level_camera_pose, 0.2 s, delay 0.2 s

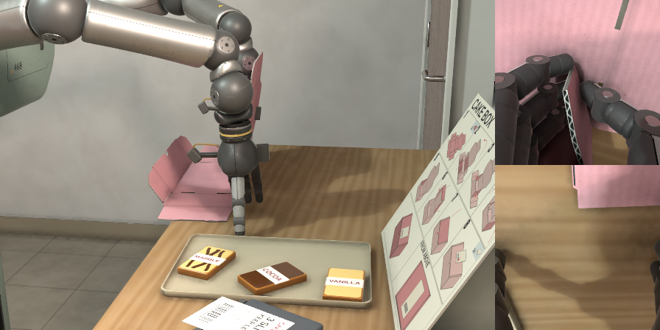R -15 482 1232, 7 100 5, 10 -5 99, 126, tips 0 -74 146, 23 75 147, 0 74 146, -23 74 147. L -43 488 1595, -13 99 -8, -1 8 100, 0, tips 0 9 143, 23 -12 146, 0 -6 147, -23 1 143. Base. Camera 508, 0 30 95, 100 2 0
R496621558507600505510495599126t500500500i500500500m500500500r500500500 L489622649487599492499508600000t500500500i500500500m500500500r500500500 B500500500

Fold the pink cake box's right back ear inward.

R493620566508600499510501600126t500498498 L489625649485599493499507600000t500492497i500504499m500508496r500502500
